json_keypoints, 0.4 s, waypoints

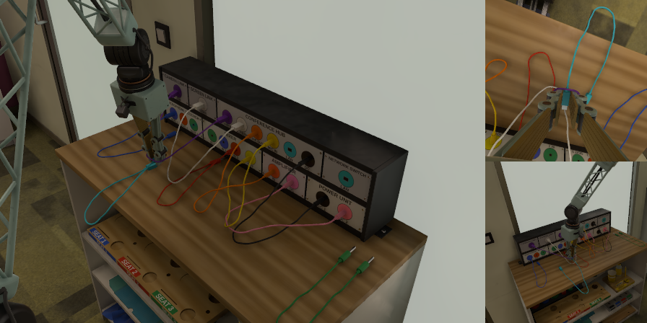R 431 -588 97, 7 -16 -99, 98 19 4, 14. Base. Camera -547 -4 817, 61 -57 -56, -69 -73 0
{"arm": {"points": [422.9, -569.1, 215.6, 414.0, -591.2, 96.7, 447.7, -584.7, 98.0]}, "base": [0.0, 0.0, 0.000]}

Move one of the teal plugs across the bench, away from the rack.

{"arm": {"points": [461.2, -591.2, 198.9, 454.7, -608.4, 79.9, 474.6, -604.7, 80.0]}}
